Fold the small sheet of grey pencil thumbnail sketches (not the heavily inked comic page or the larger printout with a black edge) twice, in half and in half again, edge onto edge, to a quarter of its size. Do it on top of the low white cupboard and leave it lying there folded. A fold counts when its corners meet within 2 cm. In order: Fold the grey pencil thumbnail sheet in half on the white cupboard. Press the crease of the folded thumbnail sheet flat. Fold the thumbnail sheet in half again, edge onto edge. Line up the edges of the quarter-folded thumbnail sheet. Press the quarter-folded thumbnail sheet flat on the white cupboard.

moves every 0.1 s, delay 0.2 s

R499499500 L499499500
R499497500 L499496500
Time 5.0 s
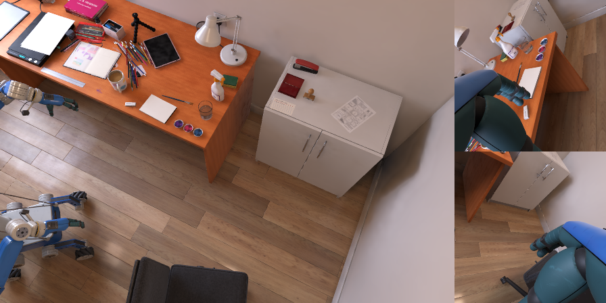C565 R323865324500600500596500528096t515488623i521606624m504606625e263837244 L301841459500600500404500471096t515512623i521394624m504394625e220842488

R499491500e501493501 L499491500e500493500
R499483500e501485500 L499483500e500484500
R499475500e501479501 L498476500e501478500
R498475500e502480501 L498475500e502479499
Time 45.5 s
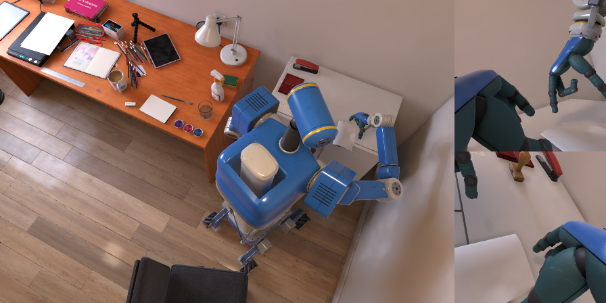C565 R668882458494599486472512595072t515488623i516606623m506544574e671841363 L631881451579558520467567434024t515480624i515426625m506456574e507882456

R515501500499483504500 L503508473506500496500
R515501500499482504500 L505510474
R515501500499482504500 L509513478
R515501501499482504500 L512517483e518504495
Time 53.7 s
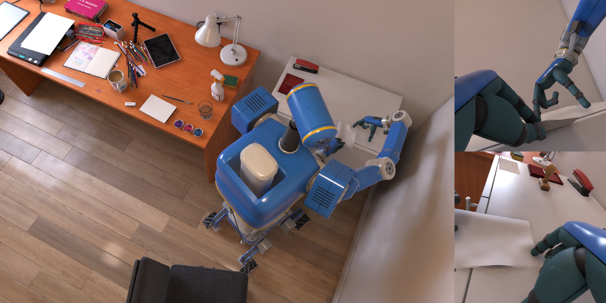C565 R678893458474593476441504581069t515487623i516598626m506544574e666838383 L650893440579551535478577440000t515462626i516448626m507455563e529887441

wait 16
Ri500491502
hold
hold
hold
Ri499492501
Ri499493501
L501498501497501501500
L503494503491502504500
L504490505485502507500
L504488507482501508500
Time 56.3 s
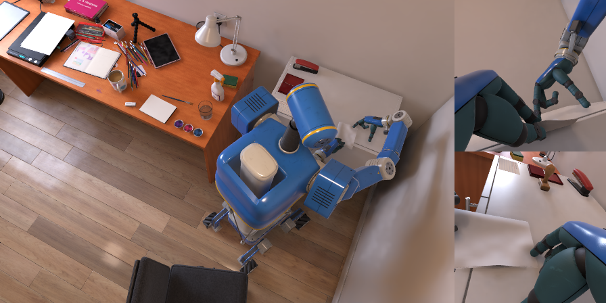C565 R678893458474593476441504581068t515487623i516597626m506544574e666838383 L650893440578552533477575438000t515462626i516448626m507455563e529887441

L504489509482501508500e504500496
L504490510482500507500e510499507
L504491510482500507500e514498515
L504493510482500508500e517497518
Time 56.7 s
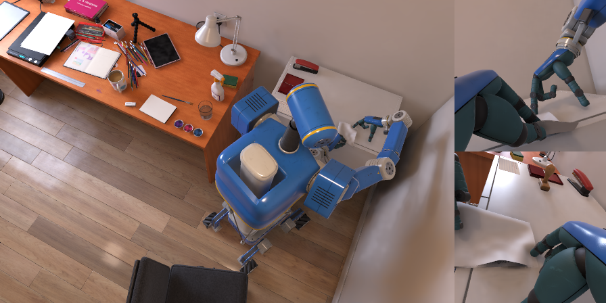C565 R678893457474593476441504581068t515487623i515597626m506544574e666838383 L651889443573566517469554422000t515462626i516448626m507455562e530887439

L505493510482500508500e519497520
L505493510482500508500e520496522
Ri499494501 L505494510482500508500e520494523
R500504497497500499500 L505495511482500508500e519493523
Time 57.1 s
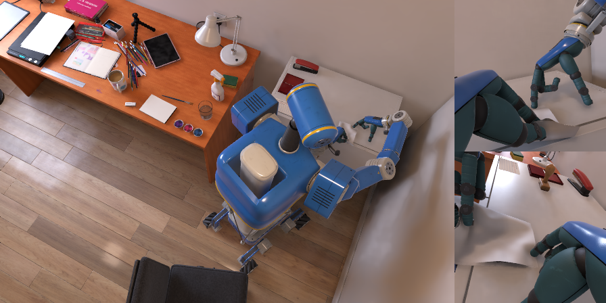C565 R678893458474593476441504581068t515487623i516597626m506544574e666838383 L653887446566575499465529411000t515462626i516448626m507455562e537886447

L504497511482500508500e518492523
L504498510482501508500e517491523
L505499510482501508500e516490523
L505501511482500508500e515489523
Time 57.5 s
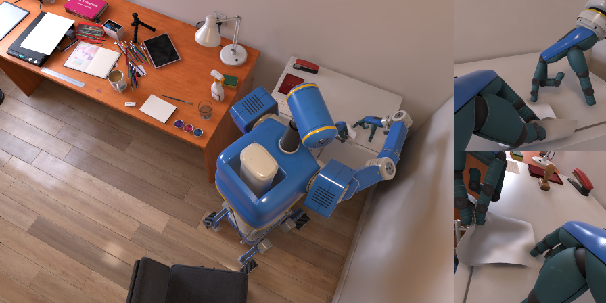C565 R678893457474593475441505581068t515487623i515597626m506544574e666838383 L654885449558579479463502407000t515462626i516448626m507455562e544883457

L505502510482500508500e513489523
L504503510482500509500e512488523
L504504510482500508500e510489519
Ri500494501 L504505511482500508500e509492512
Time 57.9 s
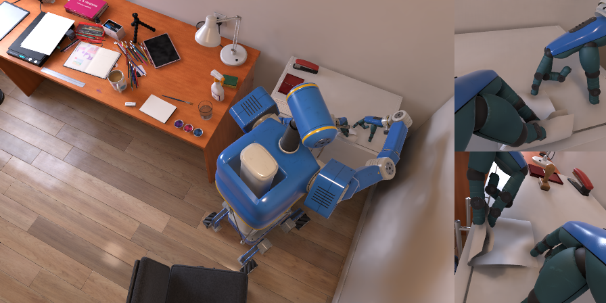C565 R678893457474593475441505581068t515487623i515597626m506544574e666838383 L656886453550576458464474410000t515462626i516447626m507455562e549879466

L505506510484500507500
L505506510488500505500
L505507510494500503500
L504507511498500501500
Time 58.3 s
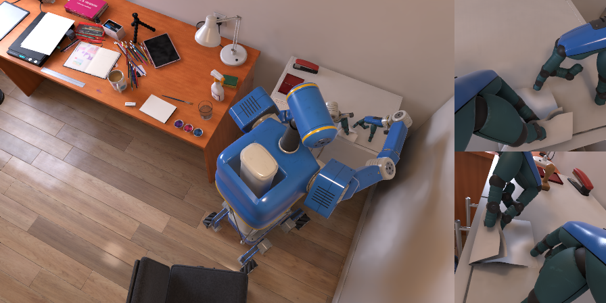C565 R678893457474593475441505581068t515487623i516597626m506544574e666838383 L657888457543568441468450419000t515462626i516447626m507455562e552876469

L505506512
L505503513
L505500510
L503499505
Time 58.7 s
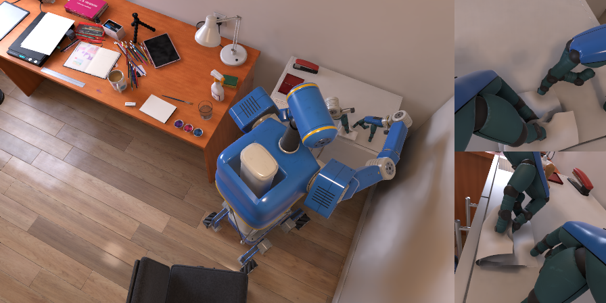C565 R678893457474593475441505581068t515487623i516598626m506544574e666838383 L659890461541567438469447421000t515462626i516448626m507455562e552875471

Ri499493501
hold
hold
hold
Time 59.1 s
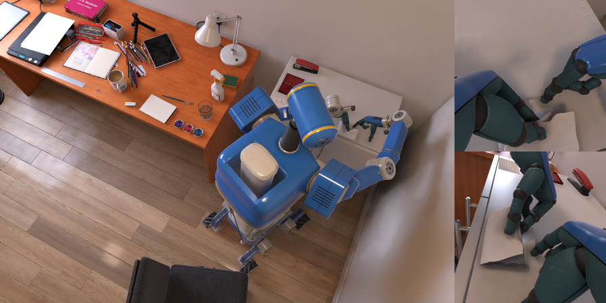C565 R678893457474593475441505581068t515487623i516597626m506544574e666838383 L660890463541567438468447421000t515462626i516448626m507455562e553875471

hold
hold
hold
hold
Ri499492501
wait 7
Ri500493501
hold
hold
hold
Ri500492502
hold
hold
Ri499493501
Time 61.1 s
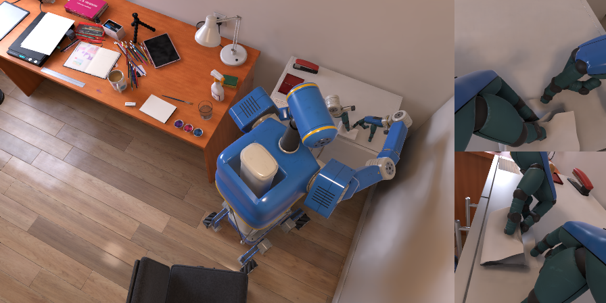C565 R678893458474593475441505581068t515487623i516597626m506544574e666838383 L660890463542567438469447421000t515462626i516448626m507455562e553875471

hold
Ri499494501
hold
Ri500495501
L501500502
L502500506
L503500509
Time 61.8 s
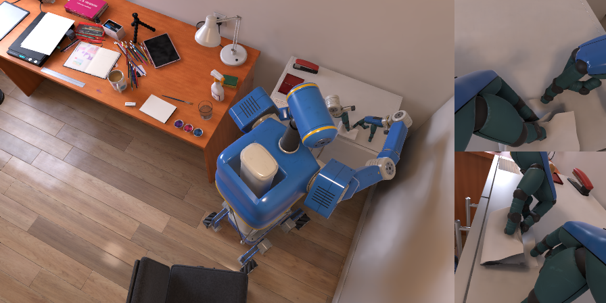C565 R678893457474593475441505581068t515487623i516597626m506544574e666838383 L660891463542567438469447421000t515462626i516448626m507455562e553875471

Ri499496500 L504500510
L503501508
hold
hold
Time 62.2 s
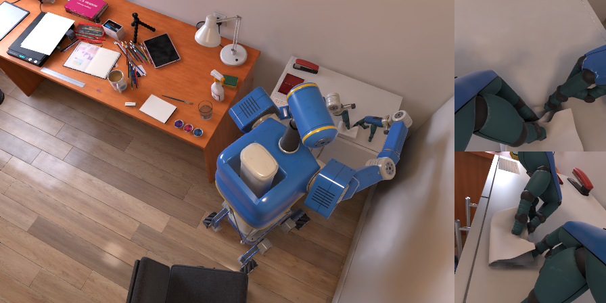C565 R678893457474593475441505581069t515487623i516598625m506544574e666838383 L661891467542567438469447421000t515462626i516448626m507455562e554874473

Ri499494501
hold
Ri499493502
Ri500492502
hold
L501499500
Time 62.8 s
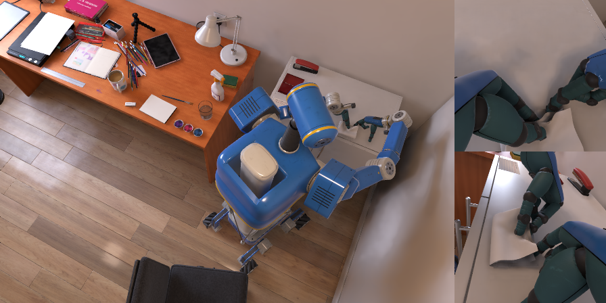C565 R678893457474593475441505581068t515487623i515598626m506544574e666838383 L661891467542567438469447421000t515462626i516448626m507455562e553874473

hold
Ri499493501
Ri499494501
hold
hold
hold
Ri499495501
hold
hold
hold
Ri499496500
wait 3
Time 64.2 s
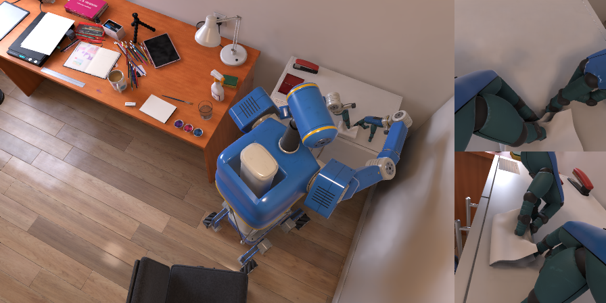C565 R678893457474593475441505581069t515487623i515598625m506544574e666838383 L661891467542567438469447421000t515462626i516448626m507455562e554874473

Ri500495501
Ri500494501
hold
Ri499493502
Ri499492502
hold
Ri500493501
hold
Ri500494501
L500500500
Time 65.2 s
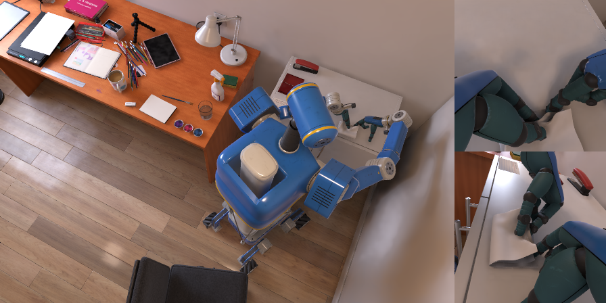C565 R678893458474593475441505581068t515487623i516597626m506544574e666838383 L661891467542567438469447421000t515462626i516448626m507455562e554874473

L500504500
L500507500
R500503497 L500506500
R500501498i499494501
R501498498
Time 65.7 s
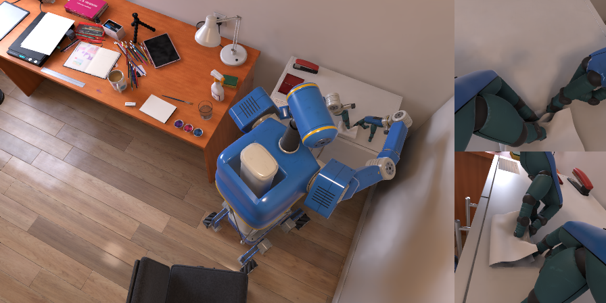C565 R678893457474593475441505581068t515487623i516597626m506544574e666838383 L661893467542567438468447421000t515462626i516448626m507455562e553874472

R502495499499499498500t500512502i499490502
R506492501502494496500t500517502i500491500
R509489503504490494500t500515501i500496499
R511489504505488493500t500502501i500505499
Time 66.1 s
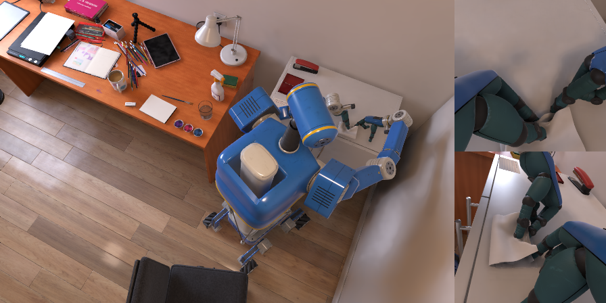C565 R679892457475594474440506580058t515494624i515590627m506544574e666837384 L661893467542567438468447421000t515462626i516448626m507455562e553874472

R511489503506487493500t501512500i501492499m500500497
R511489502506487493500t500503500i500500499m500499500
R510489501505488494500t501513499i501489499m500500498
R505493500503493496500t500497499i500504499m500500502
